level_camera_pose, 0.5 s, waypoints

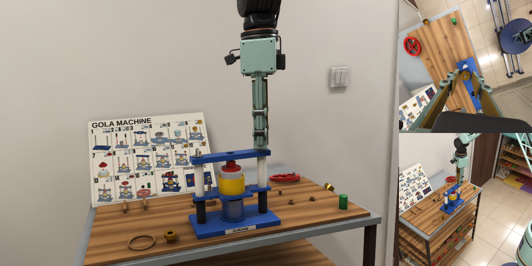R 150 157 754, 0 100 0, -27 0 -96, 43. Base. Camera 1270, -1 18 98, 100 6 0
R538539439500600500473500404043 B500500500

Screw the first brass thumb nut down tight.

R538539439500600500474500403024
